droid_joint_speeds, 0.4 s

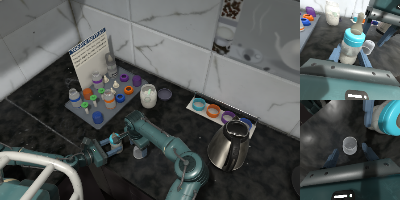R joints 102 8 -111 78 106 -74 91, 493 -2 52, 0 -1 -100, 44 90 -1, 72. L joints 50 56 -85 126 -24 -41 -91, 474 100 47, 84 -49 -25, -50 -86 0, 49. Torso joints 355. Base. Camera 46 -276 998, 58 27 -77, 40 -92 -2

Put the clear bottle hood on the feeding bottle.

[-0.11, -0.02, -0.04, -0.02, -0.08, 0.08, 0.02, 0.35, 0.00, 0.00, 0.00, 0.00, 0.00, 0.00, 0.00, 0.61, 0.000, 0.000, 0.000, 0.000]
